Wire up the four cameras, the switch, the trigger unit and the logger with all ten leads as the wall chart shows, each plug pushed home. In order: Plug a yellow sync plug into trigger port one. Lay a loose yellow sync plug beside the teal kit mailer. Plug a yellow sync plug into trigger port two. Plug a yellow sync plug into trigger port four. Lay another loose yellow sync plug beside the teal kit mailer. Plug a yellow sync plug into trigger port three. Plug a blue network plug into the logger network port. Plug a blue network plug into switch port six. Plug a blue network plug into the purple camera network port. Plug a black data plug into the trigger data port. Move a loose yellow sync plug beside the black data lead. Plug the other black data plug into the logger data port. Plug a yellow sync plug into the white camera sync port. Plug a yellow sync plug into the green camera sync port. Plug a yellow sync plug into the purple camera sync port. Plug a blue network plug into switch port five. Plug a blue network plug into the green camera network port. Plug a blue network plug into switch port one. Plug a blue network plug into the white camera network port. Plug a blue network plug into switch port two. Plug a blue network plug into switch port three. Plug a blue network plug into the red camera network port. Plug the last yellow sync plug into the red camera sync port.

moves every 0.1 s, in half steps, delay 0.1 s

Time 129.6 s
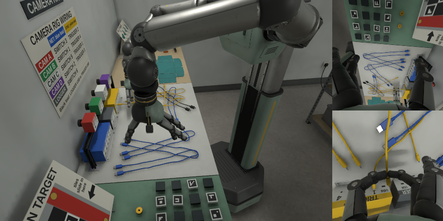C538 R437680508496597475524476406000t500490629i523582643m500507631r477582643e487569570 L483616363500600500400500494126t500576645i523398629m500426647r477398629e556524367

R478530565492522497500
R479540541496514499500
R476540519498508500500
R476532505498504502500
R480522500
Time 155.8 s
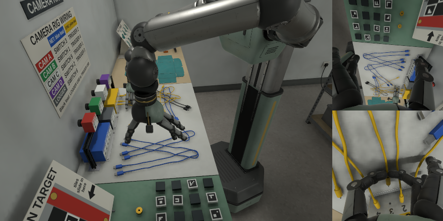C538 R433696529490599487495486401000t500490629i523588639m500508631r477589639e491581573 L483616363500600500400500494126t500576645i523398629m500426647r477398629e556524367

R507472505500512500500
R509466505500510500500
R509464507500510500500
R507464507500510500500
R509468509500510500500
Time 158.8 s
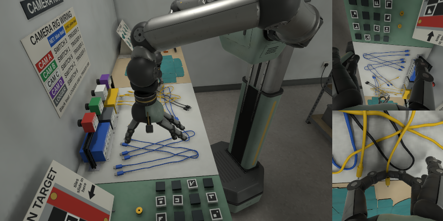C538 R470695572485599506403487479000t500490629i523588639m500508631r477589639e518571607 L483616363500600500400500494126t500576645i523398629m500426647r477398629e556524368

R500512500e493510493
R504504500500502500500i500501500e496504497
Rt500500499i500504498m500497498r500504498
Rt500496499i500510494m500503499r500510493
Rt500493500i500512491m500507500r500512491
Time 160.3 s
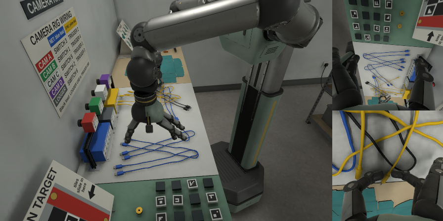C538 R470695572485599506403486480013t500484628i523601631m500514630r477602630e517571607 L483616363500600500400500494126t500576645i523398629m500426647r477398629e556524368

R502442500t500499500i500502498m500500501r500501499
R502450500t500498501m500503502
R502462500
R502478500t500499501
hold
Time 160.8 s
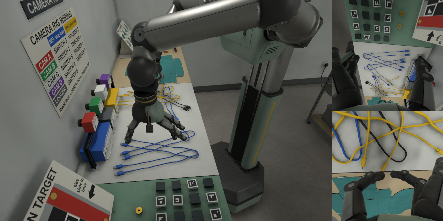C538 R470683572485599506403486480011t500484629i523602630m500514630r477602630e521565610 L483616363500600500400500494126t500576645i523398629m500426647r477398629e556524368

hold
hold
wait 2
R489490493500490500500t500502500m500499500
R474484485500480500500t500502499i500499501m500498499r500499500
R457480477502472500500t500501500i500501500m500499500r500501500
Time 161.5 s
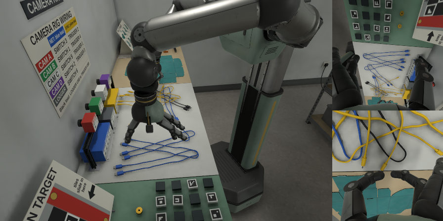C538 R469682571485599506404486477012t500484629i523602629m500514630r477602629e521565610 L483616363500600500400500494126t500576645i523398629m500426647r477398629e556524368

R448482472502468498500t500501499i500499500m500498499r500501500
R453486476502464498500t500503499i500497502m500496498r500498502
R461490481502462498500t500505498i500494505m500493497r500494505
R466494482502462500500t500500501i500504496m500501502r500501499
R461496479502464500500i500504496m500503502r500503498
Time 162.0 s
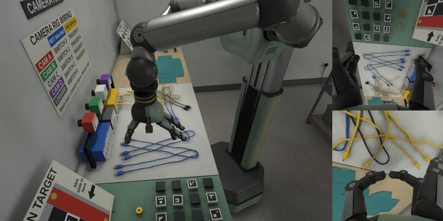C538 R456679565486599502415489449004t500488628i523596635m500509628r477598633e514568606 L483616363500600500400500494126t500576645i523398629m500426647r477398629e556524368

R459498477502464498500i500504496m500504502r500506494
R455498477502464498500i500503498e464506466
R453496476502464500500t500499500
R455496477502464500500i500504497r500502499
R461500479502464500500i500505496
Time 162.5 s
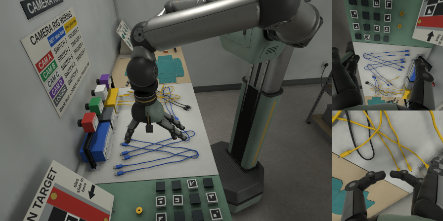C538 R445679560487599499435490425008t500487629i523597634m500512630r477601630e506570598 L483616363500600500400500494126t500576645i523398629m500426647r477398629e556524368

R463500480502464500500
R463502480502464500500
R459506479502464500500
R457512477502468500500
R457514477502472500500
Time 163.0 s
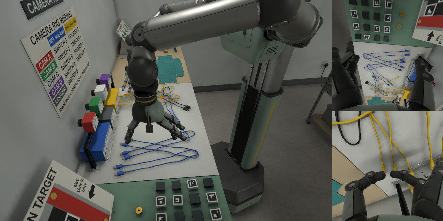C538 R434679554489599496464492407008t500486629i523602629m500512630r477603629e498572588 L483616363500600500400500494126t500576645i523398629m500426647r477398629e556524368

R468514482502478500500
R480508488500484500500
R493502495
R502498500500498502500
R504498500
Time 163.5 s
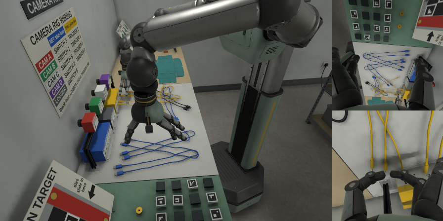C538 R424683550491599494485493401008t500486629i523603629m500512630r477603629e492575578 L483616363500600500400500494126t500576645i523398629m500426647r477398629e556524367

hold
hold
hold
R516520496500498500500
R528542495
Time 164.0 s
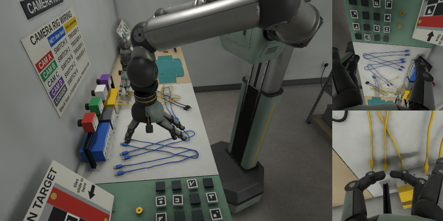C538 R424683550490599495485493401008t500486629i523603629m500512630r477603629e492575579 L483616363500600500400500494126t500576645i523398629m500426647r477398629e556524367

R530546494500498500500
R524540495500498500500
R516536496
R506530499
R496520502
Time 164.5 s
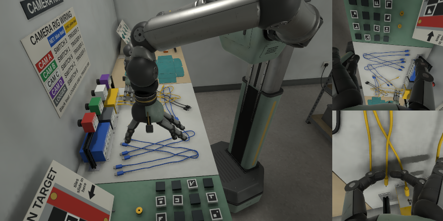C538 R430695549491599494487493401008t500486629i523603629m500512630r477604628e493581578 L483616363500600500400500494126t500576645i523398629m500426647r477398629e556524367

R484514504
R476510503r500495504
R472506501r500494505
R482506498r500492507
R486504498r500491509
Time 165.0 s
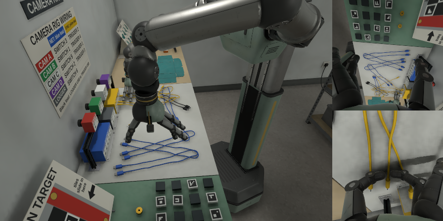C538 R427697550490599492489491401009t500486629i523603629m500512630r477609623e493583575 L483616363500600500400500494126t500576645i523398629m500426647r477398629e556524368

Rr500491508
Rr500490509
Rr500490509
hold
Rt500499501m500500501r500487511
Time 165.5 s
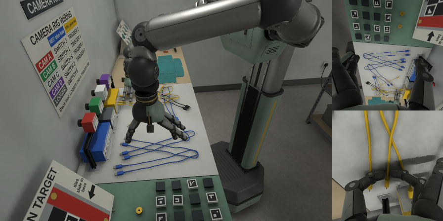C538 R426697550489599491492490401009t500486629i523603629m500512630r477608624e493583575 L483616363500600500400500494126t500576645i523398629m500426647r477398629e556524368

Rr500486512
Rr500486513
Rr500485513
Rt500498500m500502500
R492504499507506495500r500487511
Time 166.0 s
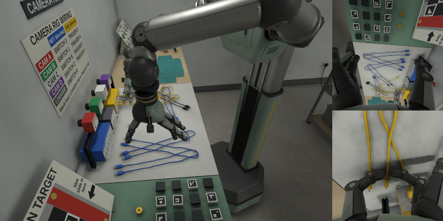C538 R426697550489599490492490401009t500486629i523603629m500512631r477607625e493583575 L483616363500600500400500494126t500576645i523398629m500426647r477398629e556524368

R494506499505502495500t500498500r500486512
R496506500505498495500t500498500m500502500r500485512
R500506500508496497500r500484513
R504504500508496497500m500501499r500484513e485498476
R506506499505494495500r500483513
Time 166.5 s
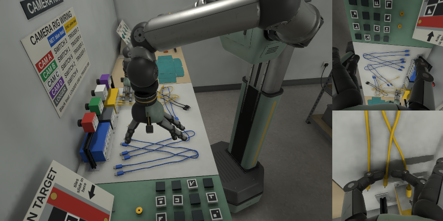C538 R425697550489599489497488401013t500483629i523603629m500514631r477605627e492583575 L483616362500600500400500494126t500576645i523398629m500426647r477398629e556524368

R506506499506492497500
R508504499506490497500
R506500499506490497500t500501500r500504497
R504498500502490500500m500501501r500511492
R504498500500490500500r500511491
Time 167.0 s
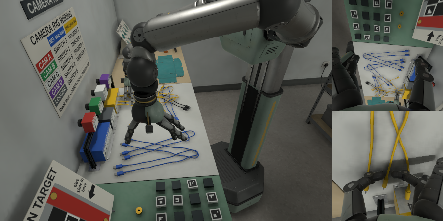C538 R426698550492599489504489401013t500483629i523603629m500514630r477591638e491582573 L483616362500600500400500494126t500576645i523398629m500426647r477398629e556524368

R504498501500490500500r500507494
R504498501498488500500m500500501
R502498502498490500500
R496500500498494500500
R492500501500496500500
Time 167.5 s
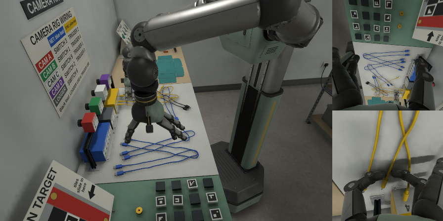C538 R426698550493599487513488402013t500484629i523603629m500515631r477602630e491582573 L483616363500600500400500494126t500576645i523398629m500426647r477398629e556524368

R496500500m500499500
hold
hold
Rt500499501m500500499
hold
